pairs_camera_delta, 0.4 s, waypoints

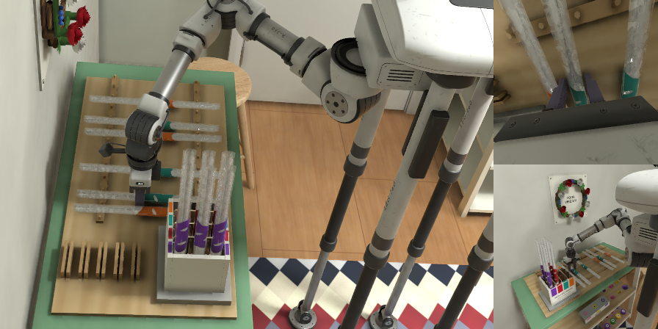R -255 80 1818, -12 72 69, -5 -69 72, 34. Base. Camera 1366, 13 -71 -69

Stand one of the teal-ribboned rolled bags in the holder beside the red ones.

position x=+0 y=+0 z=+0 grip=-21 | base forward=+0 left=+0 turn_left=+0.0
